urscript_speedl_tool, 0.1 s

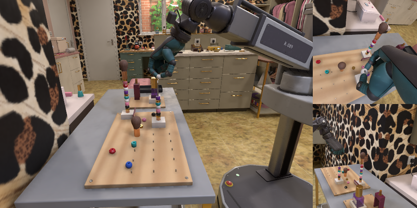R 9 132 574, -6 95 -31, -72 17 67, 0, tips 18 34 104, 19 60 104, 7 33 70, -7 29 64, -17 31 57. Base. Camera 316, -1 35 94, 100 2 0

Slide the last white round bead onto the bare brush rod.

speedl(in_tool([-0.100, 0.092, -0.032, -0.09, 0.01, 0.33]), a=5)
rq_move(255)
set_thumb([0.000, 0.000, 0.000])
set_index([0.000, 0.000, 0.000])
set_middle([0.000, 0.000, 0.000])
set_ring([0.000, 0.000, 0.000])
set_little([0.000, 0.000, 0.000])
set_base([0.000, 0.000, 0.00])
